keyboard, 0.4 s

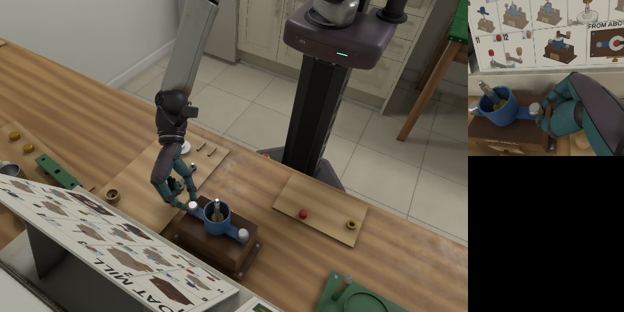R -90 626 425, 53 71 -46, -66 0 -75, 6, tips 15 32 124, 15 63 126, 6 44 74, -10 40 66, -21 39 59. Base. Camera 730, 2 74 67, 100 -3 0

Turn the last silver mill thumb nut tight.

> d19 s18 x1 index -1 2 0 B 0 0 -0.1
